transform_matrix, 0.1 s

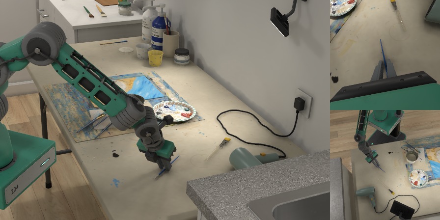R 522 294 17, 7 52 -85, 99 -15 0, 14. Camera 1043 -1146 994, -31 84 -45, 93 36 4
matrix: 0.126 0.989 0.073 0.522 0.842 -0.146 0.520 0.294 0.525 -0.004 -0.851 0.017; gripper: 0.014

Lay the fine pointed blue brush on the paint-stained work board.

matrix: 0.126 0.989 0.074 0.522 0.841 -0.146 0.520 0.294 0.526 -0.003 -0.851 0.017; gripper: 0.007
